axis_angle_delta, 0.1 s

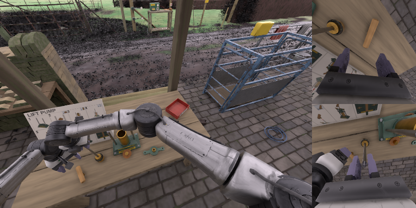R 615 72 981, 14 -6 -99, -40 -92 0, 21. L 640 179 884, -12 -2 -99, -16 99 0, 70. Base. Camera 219 -53 1516, 50 -45 -74, -66 -75 0

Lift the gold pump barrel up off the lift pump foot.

right position: 0.5 -0.6 3.8; rotation: -0.42 -0.02 -0.91 0.1
left position: -2.7 -1.7 0.0; rotation: -0.20 0.66 0.73 17.9
base: 0.0 0.0 0.0
